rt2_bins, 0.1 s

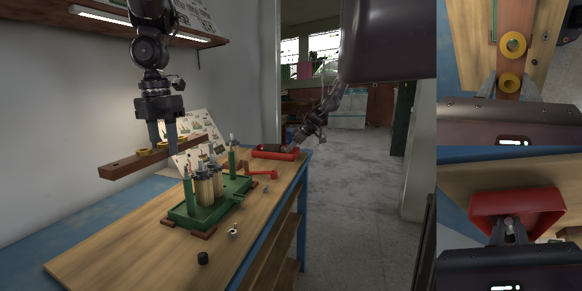R 358 -509 49, 63 -1 -77, 1 100 0, 16. L 479 196 249, 0 0 -100, -100 3 0, 43. Base. Camera 119 543 376, 51 -82 -26, -86 -50 -8

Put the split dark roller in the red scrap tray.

0 128 128 126 128 129 128 161 128 128 128 128 128 128 178 128 128 128
